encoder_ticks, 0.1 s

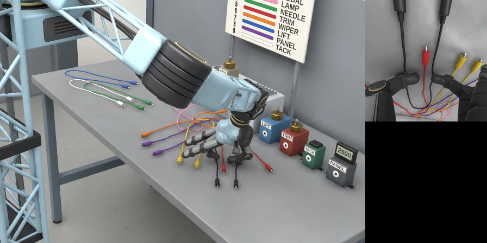R joints 87 108 63 96 -93 58 -122, 544 -284 11, 6 33 -94, -66 72 21, 25, tips 0 -27 157, 30 125 157, 0 21 160, -30 122 160. Torso joints 806. Camera -596 -1159 866, 65 61 -45, 70 -72 4
3039,3275,2759,3142,995,2713,658,25,0,-27,157,30,125,157,0,21,160,-30,122,160,806

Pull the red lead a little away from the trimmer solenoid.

3044,3269,2760,3152,997,2711,673,25,0,-26,159,30,125,157,0,21,160,-30,125,157,806
